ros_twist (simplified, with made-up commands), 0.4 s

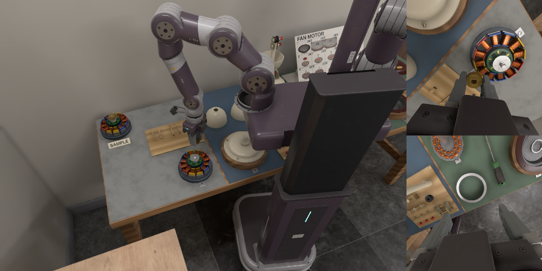R 233 -332 248, 0 0 -100, 0 -100 0, 94. L 109 395 116, 1 0 -100, -77 64 -1, 31. Base. Camera -665 403 967, 68 -3 -73, -8 -100 -3

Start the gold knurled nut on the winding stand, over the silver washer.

right_twist: {linear: {x: -0.002, y: 0.000, z: 0.000}, angular: {x: 0.00, y: 0.00, z: 0.00}}
right_gripper: {position: 0.094}
left_twist: {linear: {x: -0.144, y: -0.024, z: -0.001}, angular: {x: -0.02, y: -0.01, z: 0.97}}
left_gripper: {position: 0.023}
cmd_vel: {linear: {x: 0.000, y: 0.000}, angular: {z: 0.000}}
